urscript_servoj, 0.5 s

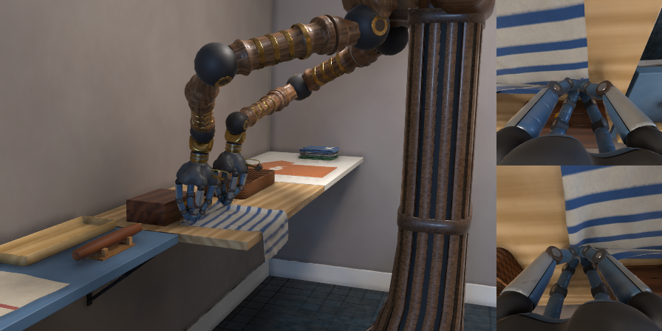R joints 30 68 -111 101 55 -74 39, 616 -31 35, 14 0 -99, 74 67 11, 1, tips 0 -10 180, 9 -1 181, 2 10 180, -12 1 181. L joints 48 79 -122 105 60 -59 22, 629 220 33, 15 -2 -99, -66 74 -12, 4, tips 0 12 180, 13 1 181, -1 -12 182, -13 0 181. Torso joints 465. Base. Camera -209 1913 494, 35 -92 -16, -93 -36 1
servoj([0.5230, 1.1815, -1.9304, 1.7562, 0.9552, -1.2885, 0.6741]) # right
rq_move(254) # right
set_thumb([0.000, -0.010, 0.180]) # right
set_index([0.009, -0.001, 0.181]) # right
set_middle([0.002, 0.010, 0.180]) # right
set_ring([-0.012, 0.001, 0.181]) # right
servoj([0.8382, 1.3747, -2.1262, 1.8375, 1.0482, -1.0257, 0.3791]) # left
rq_move(250) # left
set_thumb([0.000, 0.012, 0.180]) # left
set_index([0.013, 0.001, 0.181]) # left
set_middle([-0.001, -0.012, 0.182]) # left
set_ring([-0.013, 0.000, 0.181]) # left
set_torso([0.465])
set_base([0.000, 0.000, 0.0000])

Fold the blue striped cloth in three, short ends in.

servoj([0.5215, 1.1811, -1.9289, 1.7550, 0.9566, -1.2910, 0.6734]) # right
rq_move(255) # right
set_thumb([0.000, 0.020, 0.157]) # right
set_index([-0.035, 0.000, 0.143]) # right
set_middle([0.000, -0.033, 0.144]) # right
set_ring([0.033, 0.000, 0.144]) # right
servoj([0.8393, 1.3747, -2.1257, 1.8368, 1.0505, -1.0252, 0.3764]) # left
rq_move(255) # left
set_thumb([0.000, -0.020, 0.157]) # left
set_index([-0.034, 0.000, 0.144]) # left
set_middle([0.000, 0.036, 0.143]) # left
set_ring([0.032, 0.000, 0.144]) # left
set_base([0.000, 0.000, -0.0002])
